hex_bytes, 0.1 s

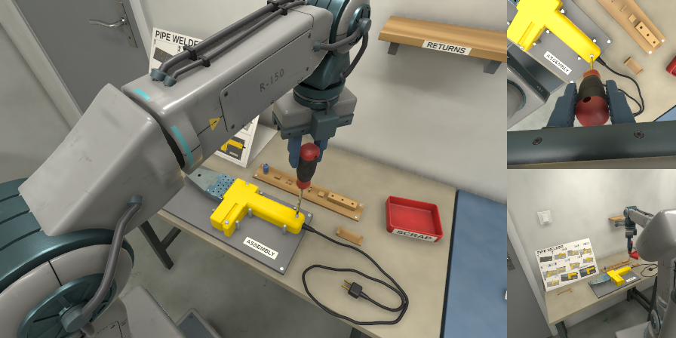R 80 337 332, 0 100 0, 96 0 29, 33. Camera 567, -2 74 67, 100 3 0

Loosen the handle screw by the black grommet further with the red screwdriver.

8007F782F8007FF724C8C
